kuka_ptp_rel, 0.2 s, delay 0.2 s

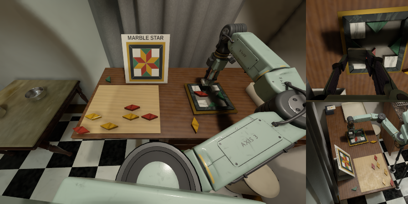R joints 67 104 -85 77 -78 97 97, 751 -275 897, 1 0 -100, -100 -7 -1, 49. Torso joints 581. Base. Camera 231 7 1303, 61 6 -79, 10 -100 0

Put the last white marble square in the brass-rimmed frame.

PTP_REL {A1 6.25, A2 -0.39, A3 0.85, A4 3.34, A5 0.35, A6 0.21, A7 -4.01}
GRIP(39.1)
